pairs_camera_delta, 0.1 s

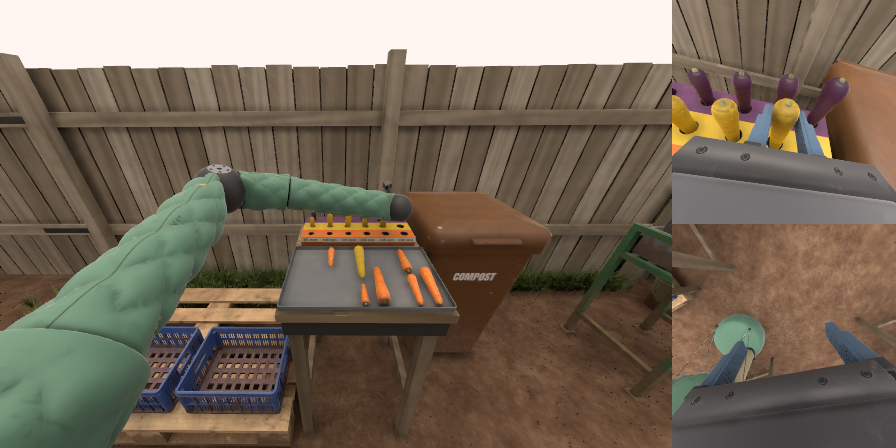R 666 113 216, 0 89 46, 98 10 -19, 110. L 197 -62 908, 1 -6 100, 100 0 -1, 31. Base. Head 12 27. Camera 498, 0 -89 -46

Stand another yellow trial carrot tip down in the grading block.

R: position x=+0 y=+0 z=+0 | L: position x=+0 y=+4 z=+2 grip=+15 | base forward=+0 left=+0 turn_left=+0.0
